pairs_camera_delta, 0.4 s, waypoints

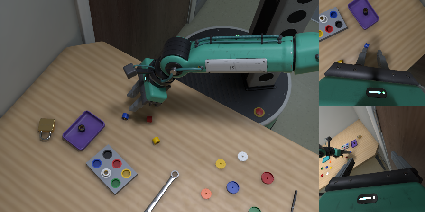R -52 -459 1063, -62 78 12, -62 -57 53, 110. L -69 -14 1042, -52 47 71, -14 -87 47, 31. Camera 970, 4 -48 -88

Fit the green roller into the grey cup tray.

R: position x=+0 y=+0 z=+0 rotation rx=-0.1 ry=+0.0 rz=+0.0 | L: position x=+66 y=-19 z=+32 rotation rx=-0.3 ry=+3.4 rz=+6.3
